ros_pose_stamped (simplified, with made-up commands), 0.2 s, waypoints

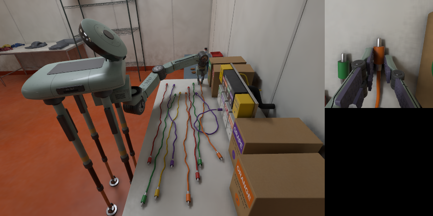R 804 362 23, 4 21 -98, 98 -21 0, 16. Base. Camera 302 -917 682, 9 82 -56, 98 -16 -8
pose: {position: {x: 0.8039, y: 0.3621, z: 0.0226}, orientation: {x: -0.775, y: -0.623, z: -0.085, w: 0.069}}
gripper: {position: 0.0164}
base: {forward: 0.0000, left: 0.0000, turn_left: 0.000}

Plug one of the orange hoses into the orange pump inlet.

pose: {position: {x: 0.8040, y: 0.3618, z: 0.0227}, orientation: {x: -0.778, y: -0.619, z: -0.085, w: 0.068}}
gripper: {position: 0.0000}
base: {forward: -0.0002, left: 0.0001, turn_left: 0.000}
